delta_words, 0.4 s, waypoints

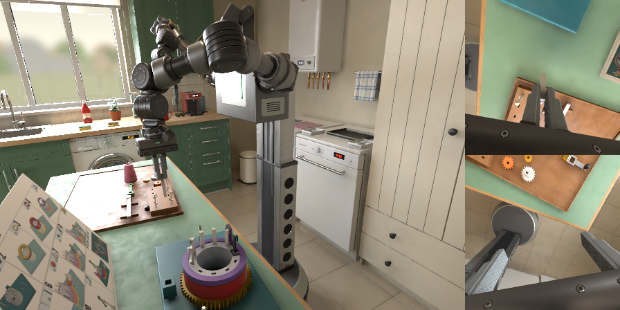R -323 136 1294, 0 100 0, -87 0 50, 110. L -229 299 755, 3 100 -3, -88 1 -47, 8. Base. Camera 482, -1 31 95, 100 4 0

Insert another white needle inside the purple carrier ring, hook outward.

R right 0 L right 42 up 14 near 82 tipnear 2 ccw 33 tipleft 4 close 8 B500500500
